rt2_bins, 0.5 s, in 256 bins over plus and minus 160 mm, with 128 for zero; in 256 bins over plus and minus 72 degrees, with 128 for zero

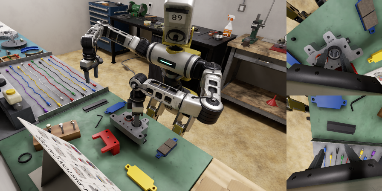R 380 -310 148, 0 0 -100, 96 30 0, 64. L 404 70 87, 0 0 -100, 72 70 0, 40. Base. Camera 884 500 664, -64 -53 -56, -67 74 6

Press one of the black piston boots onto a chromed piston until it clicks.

0 128 128 128 128 128 128 107 128 129 116 128 128 128 162 128 128 128
